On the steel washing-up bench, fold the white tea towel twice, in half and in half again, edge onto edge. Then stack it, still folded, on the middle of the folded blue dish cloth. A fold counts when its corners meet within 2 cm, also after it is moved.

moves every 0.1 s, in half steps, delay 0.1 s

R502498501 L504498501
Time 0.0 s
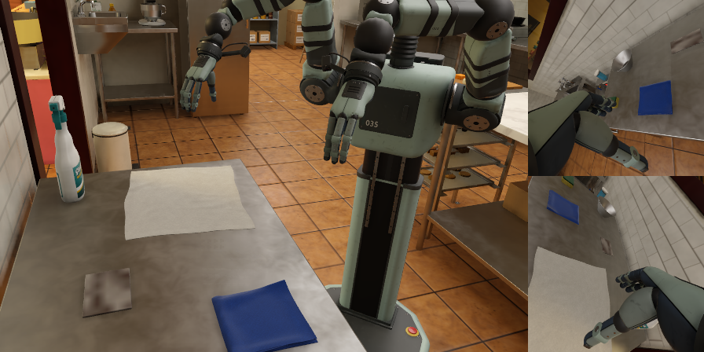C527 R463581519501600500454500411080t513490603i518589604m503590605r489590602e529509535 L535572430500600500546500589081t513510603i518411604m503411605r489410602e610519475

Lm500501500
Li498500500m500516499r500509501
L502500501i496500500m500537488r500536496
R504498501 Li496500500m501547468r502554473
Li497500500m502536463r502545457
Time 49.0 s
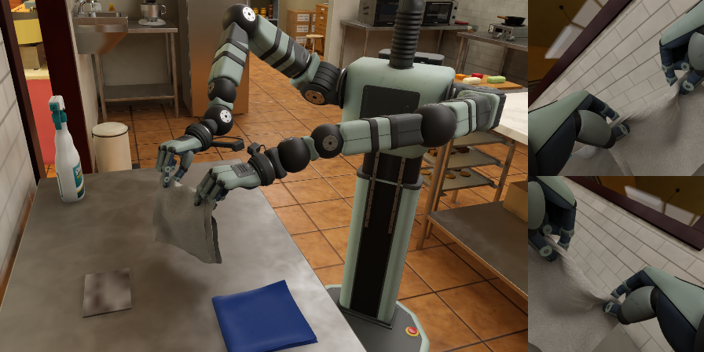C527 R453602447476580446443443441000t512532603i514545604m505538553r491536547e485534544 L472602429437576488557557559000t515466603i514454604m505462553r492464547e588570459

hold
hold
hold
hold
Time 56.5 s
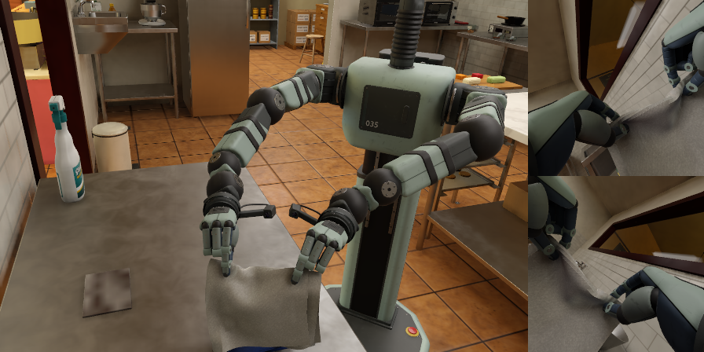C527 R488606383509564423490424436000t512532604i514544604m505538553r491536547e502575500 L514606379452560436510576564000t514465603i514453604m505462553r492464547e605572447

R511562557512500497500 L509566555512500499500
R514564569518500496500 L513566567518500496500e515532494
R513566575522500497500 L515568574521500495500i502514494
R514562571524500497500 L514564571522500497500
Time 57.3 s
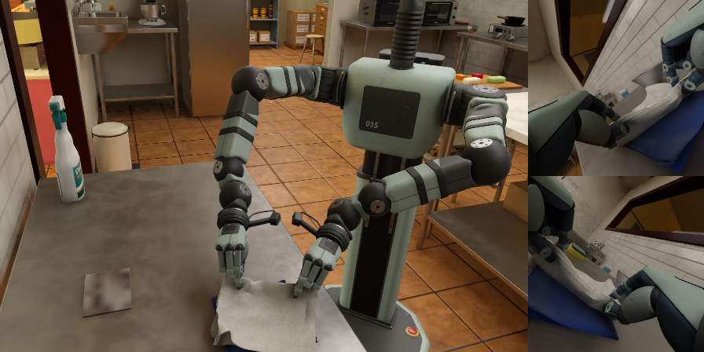C527 R492633408512579440487442420000t512532604i514544604m505538553r491536547e493565509 L518634404454576453513558581000t514466603i513453604m505462553r492464547e611584445

R505508513506500499500 L506510515506500499500
R504500507504500499500 L504502507
hold
hold
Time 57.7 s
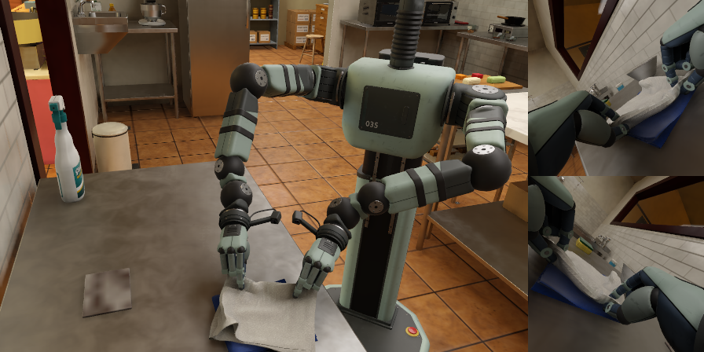C527 R493637412512583445486447417000t512532604i514544604m505538553r491536547e492563509 L519637408455578457513553584000t514466603i514453604m505462553r492464547e612587445

hold
hold
R502498500
R501498498
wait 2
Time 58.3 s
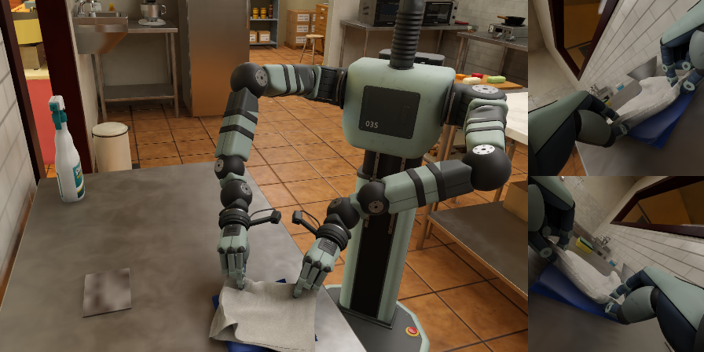C527 R492636412512583445486447416000t512532604i514544604m505538553r491536547e493564509 L519637408455578457513553584000t514466603i514453604m505462553r492464547e612587445

hold
R503498503 L503498503
R503498505t502510496i502491496m500500501r500499501 L503498505t500493497i502508497m500500501r500500501
R502498508t501499499i500502499m500500503r500498505 L503498505t499507500i500495500m500500503r500501504
R502496508t501490501i499512501m500500506 L504496507t498519501i499483501m500500506r500502507
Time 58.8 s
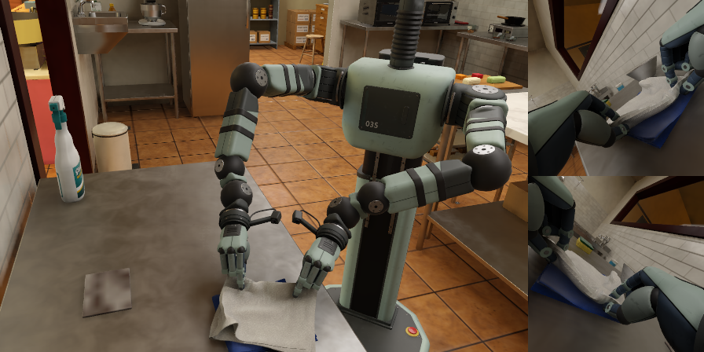C527 R493637412512583445486447416000t512532603i515545604m505538553r491536547e492563509 L519637408455578457513553584000t514466603i514453604m505462553r492464548e612587445

R504494507t501488501i498514501m500499508r500497506 L502494510t498521501i498481501m500501508r500500506
R504490509t500489501i498513501r500500505 L503492512t499516501i499485501r500501504
R503482514i499506500r500500504 L505484513i500494500r500501502
R503474514t500504500i500498500 L506476517t500499500i500502500m500500502
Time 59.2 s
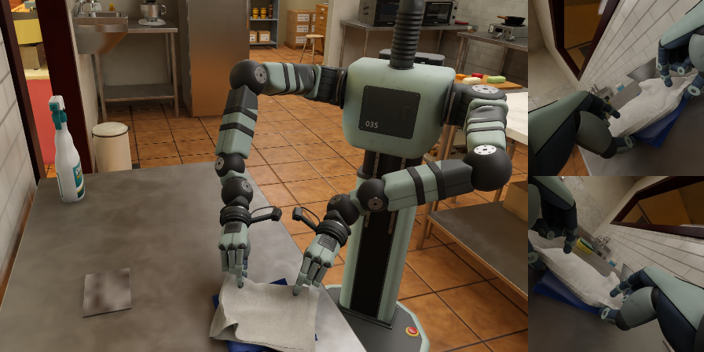C527 R493636413512583445486447416012t513522604i513557605m505537561r491533553e492562510 L519636410455578457513553584022t512485604i512436605m505463561r492465554e612587444

R504464507t500507500i500494500m500500501 L509464522t500501500i500499500r500500501
R503454495t500506500i500491500 L516454525t500504500i500496500
R503448477499502502500t500504500i500496500 L529438528502500500500t500507500i500493500
R505450460497504505500t500503500i500496500 L538430532t500506500
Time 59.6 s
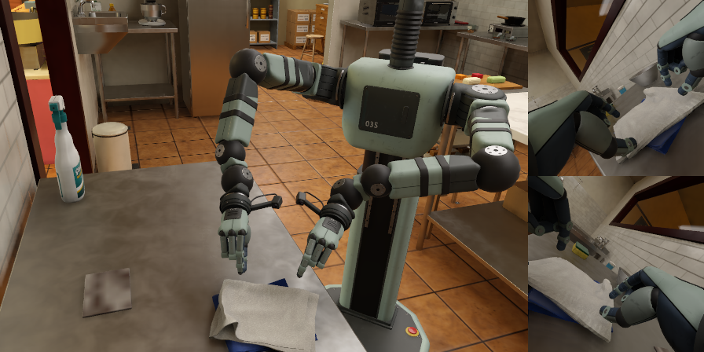C527 R493627414512583445486447417006t513526604i513553605m505536562r491534556e492556512 L521627415455578457513553584027t512488604i513433605m505463562r492466556e616587443

R507466457497508507500t500504499i500497499r500500499 L539436528506500499500i500497500
R505484460498508509500t500499500i500499500r501500500 L536450522510500498500
R503494460496508509500t500501500i500499500 L533456519512500497500
R504496464496508509500t500506498i501494498m500500499r500500499 L530458516510500500500
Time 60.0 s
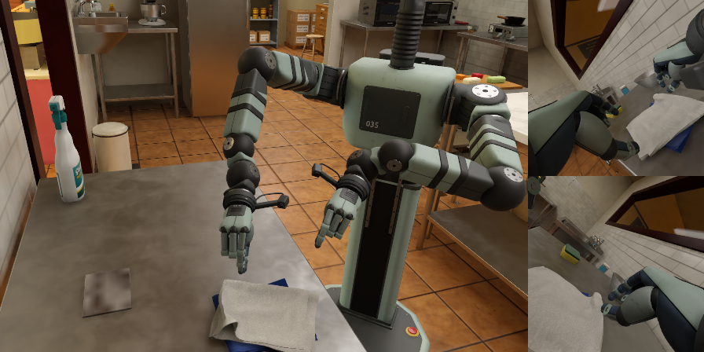C527 R493621404505582443485444418002t513528604i513550605m505536562r492534555e497554509 L529614420456581462514548586034t512493604i513429605m505463563r492466556e622598444

R504496474497508507500t500500501i500499500m499500500r499500500 L525468511508500500500
R504496481497506505500t500502499i500498499m500500499 L518476508
R504498483499504504500t500496501i499504501m500500501r500500501 L516480509504500499500
R502500483499504504500t500501500i500501500m501500500 L516482509504498499500e490536529
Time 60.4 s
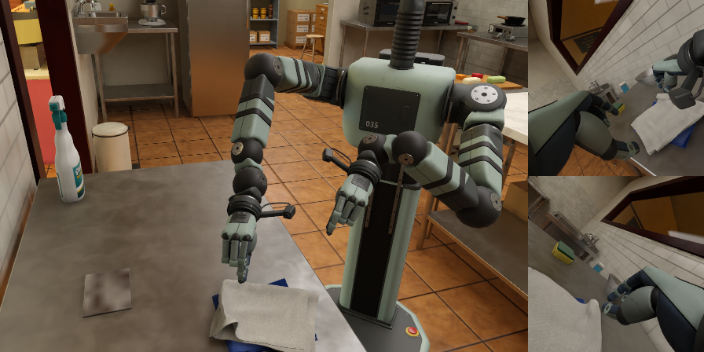C527 R493621398498581441484442420000t513530604i514547604m505537562r491534555e501557504 L534609422456583466514544589034t512493604i513429605m505463563r492466556e618613452

R502498483499504504500t501507498i501494498m500500499r500500499 L514484509504498499500e515534519
R502498483499504504500t501514495i502488495m500500497r500500497 L518482506504500499500e529528512
R504498483499504504500t501513495i502488495 L520482506e519522510
R505500476497506505500t499494502i499507502m500500501r500500501 L522478507502500500500e507516511
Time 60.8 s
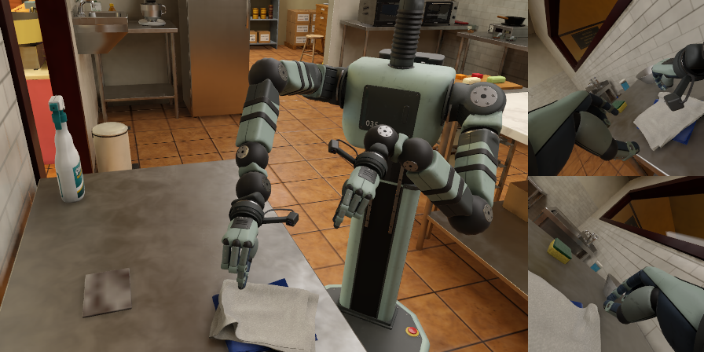C527 R493621394494581441483441421000t513535602i514544603m505537560r491534554e504559501 L538606423457585469514540590034t512493604i513429605m505463563r492466556e618622458

R504506462496508507500t500497501i499504501m500500501r500500501 L529468512506500501500e501516512
R502514456496508509500t500498501m500500499r500500499 L534464515508500500500e500510508
R503524467t500496501i500503501m500500501r500500501 L529470512508500498500e498500500
R496528482t500497501 L520480508e497494497
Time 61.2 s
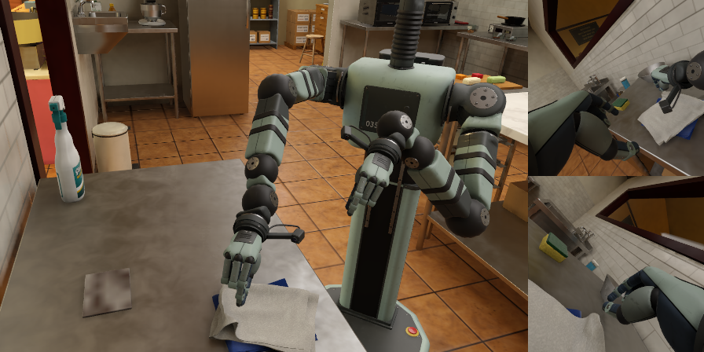C527 R493623386488579440482439423000t513532603i514547604m505537561r491534554e509567497 L543600425457586473514536592034t512493604i513429605m505463563r492466556e619626461

R485530497 L510490506502500500500e500496498
R477530505
R473528508
R474528510
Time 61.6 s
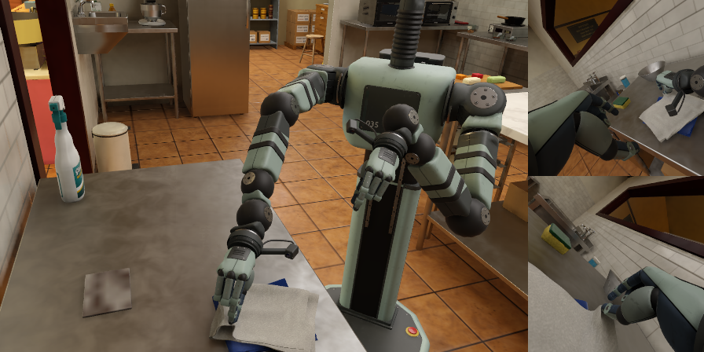C527 R490630384487579440482438423001t513529604i514550605m505537562r491534555e511577495 L545598426458587475515534593034t512493604i513429605m505463563r492466556e619625460

R479524509
R485518508
R493510506
R499504504
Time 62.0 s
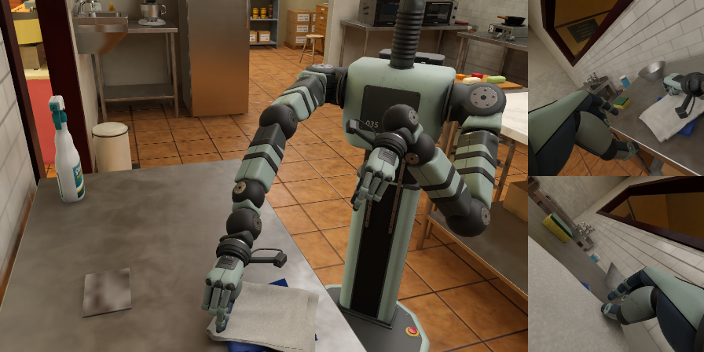C527 R485636384487579440482438423001t513529604i514550605m505537562r491534555e510584496 L545598426458587475515534593034t512493604i513429605m505463563r492466556e619625460

R501502506
R501496506
R502484508
R504470509
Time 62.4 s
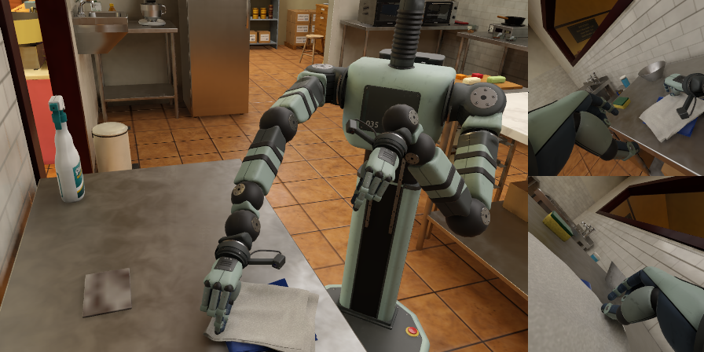C527 R485636385487579440482438423001t513529604i514550605m505537562r491534555e511586496 L545598426458587475515534593034t512493604i513429605m505463563r492466556e619625460

R504456516
R505446523
R506444534
R508454533
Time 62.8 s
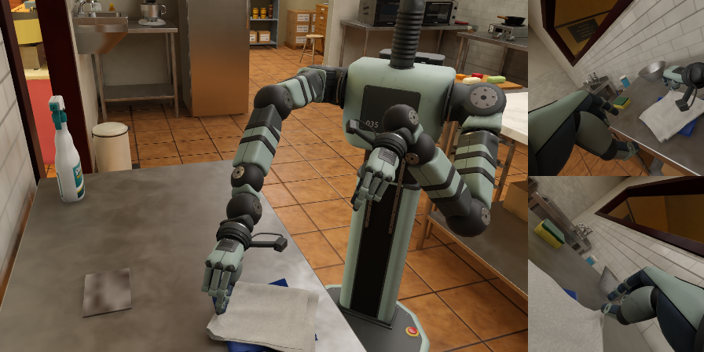C527 R486627388487579440482438423001t513529604i514550605m505537562r491534555e507573497 L545598426458587475515534593034t512493604i513429605m505463563r492466556e619625460

R505474519
hold
hold
hold
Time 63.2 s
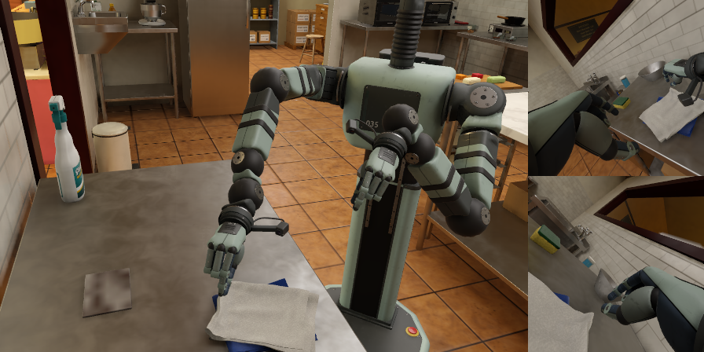C527 R486622391487579440482438423001t513529604i514550605m505537562r491534555e505564500 L545598426458587475515534593034t512493604i513429605m505463563r492466556e619625460

R506482517502500500500t500496500i499504500
R508466535506500499500t500492500i499507500
R510450553508500500500t500489500i499510500
R511442567512500497500t500488500i499511500e482420545
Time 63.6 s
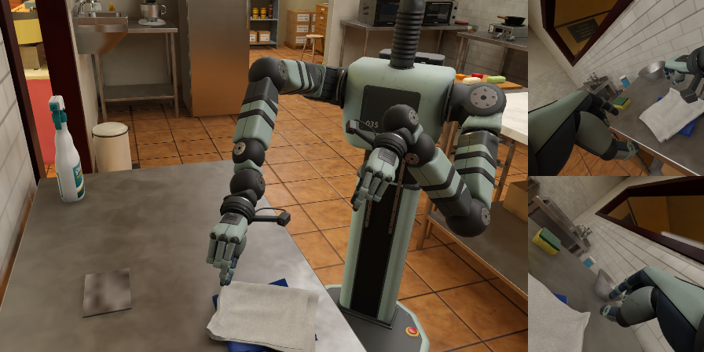C527 R487619394487580441482440422006t513526604i513553605m505537562r491534555e503558502 L545598426458587475515534593034t512493604i513429605m505463563r492466556e619625460

R514440579514500497500t500489500i500511500e483416557
R516444585516500496500
R517450591518500496500
R517456592519500495500
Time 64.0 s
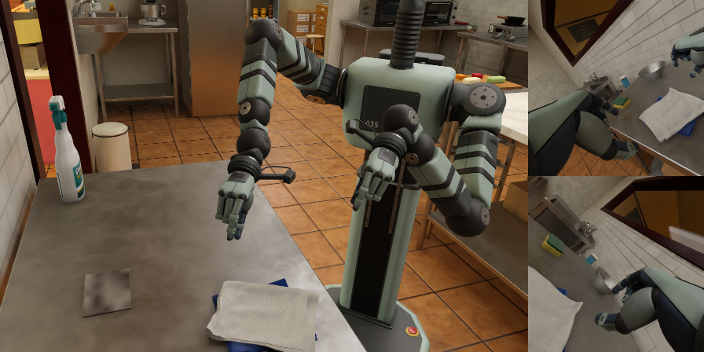C527 R490606413489586450480449416026t513513604i513566605m505537562r491534555e500539514 L545598426458587475515534593034t512493604i513429605m505463563r492466556e619625460

R516464589518500496500
R515468581516500496500
R511474567514500497500
R511478555512500497500
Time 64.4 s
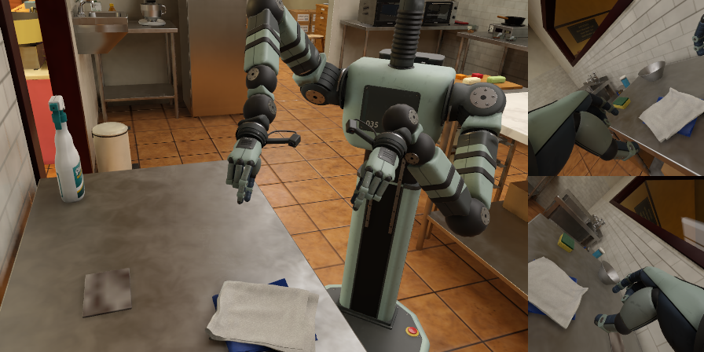C527 R493599432491592461479460411027t513512604i513567605m505537562r491534555e501525530 L545598426458587475515534593034t512493604i513429605m505463563r492466556e619625460

R508484541508500498500
R507488529506500499500
R506494515
R503496505
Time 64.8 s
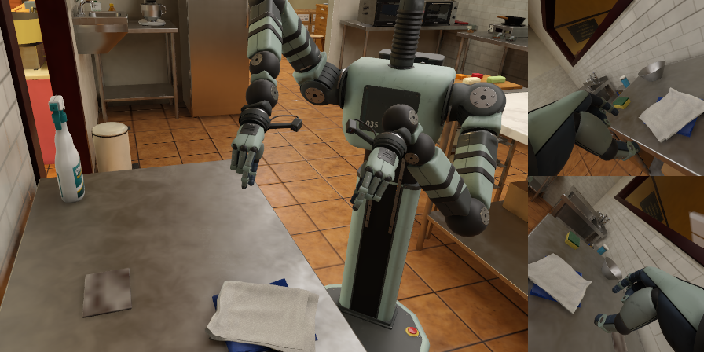C527 R494596440493594466479465409027t513512604i513567605m505537562r491534555e502520538 L545598426458587475515534593034t512493604i513429605m505463563r492466556e619625460

hold
hold
hold
hold
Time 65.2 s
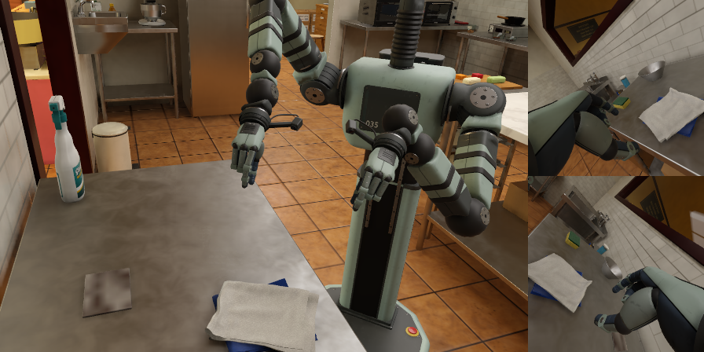C527 R494596440493594466478466409027t513512604i513567605m505537562r491534555e502520538 L545598426458587475515534593034t512493604i513429605m505463563r492466556e619625460

hold
hold
hold
hold
